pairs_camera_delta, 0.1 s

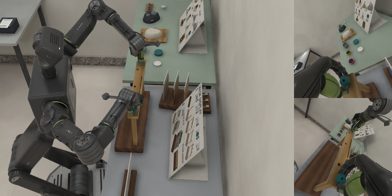R -67 57 1661, 5 70 72, 17 -71 68, 21, tips 16 28 124, 24 64 125, 5 65 125, -10 43 56, -22 42 51. L -34 -203 1922, 3 71 70, 7 70 -71, 21, tips 16 -28 125, 24 -64 126, 6 -65 125, -10 -41 57, -21 -41 53. Base. Camera 1508, -4 -71 -71

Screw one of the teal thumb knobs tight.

R: position x=-1 y=+0 z=+1 rotation rx=+0.5 ry=+13.8 rz=+13.5 grip=-15 thumb thumb_x=+1 thumb_y=+14 thumb_z=-4 index index_x=-1 index_y=-5 index_z=-1 middle middle_x=+0 middle_y=-8 middle_z=-3 ring ring_x=+0 ring_y=+0 ring_z=+0 little little_x=+1 little_y=-1 little_z=+1 | L: position x=-1 y=-1 z=+0 rotation rx=+1.0 ry=+14.9 rz=+14.6 grip=-15 thumb thumb_x=+0 thumb_y=-14 thumb_z=-4 index index_x=-1 index_y=+7 index_z=-2 middle middle_x=+0 middle_y=+5 middle_z=-2 ring ring_x=-1 ring_y=-1 ring_z=-1 little little_x=+0 little_y=+0 little_z=-1 | base forward=+0 left=+0 turn_left=+0.0
